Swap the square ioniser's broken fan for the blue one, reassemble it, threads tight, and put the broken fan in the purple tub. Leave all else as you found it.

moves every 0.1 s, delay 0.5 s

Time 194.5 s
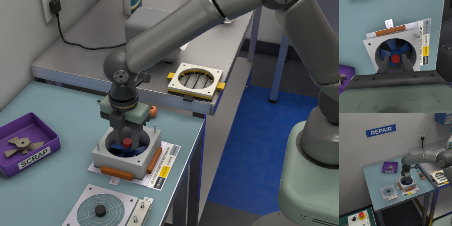C541 R477686438500600500597500475035e556583445

R500500500500446499500
R500500500500446499500
R500500500500446500500
R500500500500446500500
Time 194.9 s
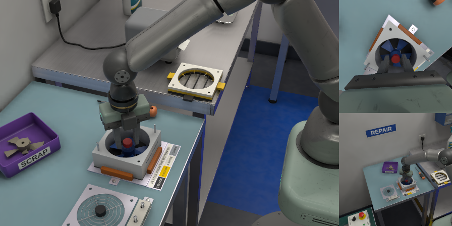C541 R477686438500600500584500555035e555583452

R500500500500446500500
R500500500500446500500e497505518
R500500500500446500500
R500501500500445500500
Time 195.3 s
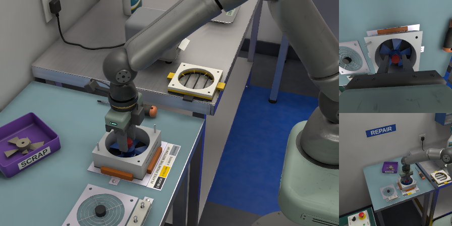C541 R477686438500600500516500599035e554584458

R500500500500445500500
R500500500500446500500
R500500500500446500500
R500500500500446500500
